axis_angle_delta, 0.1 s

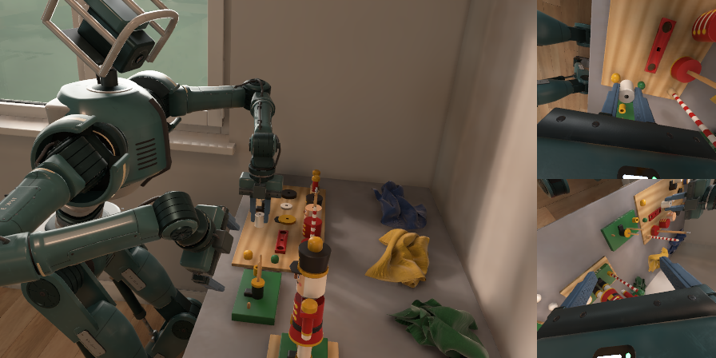R 356 -283 978, 26 63 -73, 10 73 67, 110. L 378 96 858, 0 0 -100, 100 0 0, 24. Base. Camera 500 -1062 1501, -8 91 -41, 99 11 5

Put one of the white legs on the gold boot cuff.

right position: 0.0 0.0 0.0
left position: 0.6 -5.2 1.4; rotation: -0.81 -0.58 -0.02 0.3; gripper: 1.7
base: 0.0 0.0 0.0
